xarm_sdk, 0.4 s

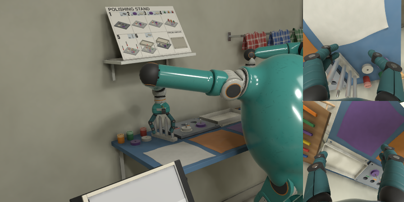R 464 -180 181, 0 0 -100, -73 68 1, 126, tips 0 -75 146, 12 74 147, -12 74 147. L 376 422 90, -1 -1 -100, 22 98 -2, 72, tips 0 45 145, 12 -44 147, -12 -44 147. Base. Camera -974 928 558, 93 -31 -21, -33 -94 -7
right.set_servo_cartesian([463.7, -180.3, 181.3, 179.7, -0.1, -132.8])
right.set_gripper_position(850)
right.move_thumb(0.0, -74.9, 145.6)
right.move_index(11.5, 73.6, 146.7)
right.move_middle(-11.5, 73.6, 146.7)
left.set_servo_cartesian([375.5, 422.4, 90.3, -179.1, -0.3, 167.3])
left.set_gripper_position(486)
left.move_thumb(0.0, 45.2, 145.3)
left.move_index(11.5, -44.0, 146.8)
left.move_middle(-11.5, -43.9, 146.6)
base.move(0.0, 0.0, 0.0)

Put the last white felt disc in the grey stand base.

right.set_servo_cartesian([463.9, -180.1, 181.4, 179.7, -0.1, -132.8])
left.set_servo_cartesian([442.9, 447.6, 83.5, -179.4, 0.0, 161.7])
left.set_gripper_position(490)
left.move_thumb(0.0, 45.5, 145.3)
left.move_index(11.5, -44.3, 146.8)
left.move_middle(-11.5, -44.3, 146.6)
base.move(-0.1, -0.3, 0.0)
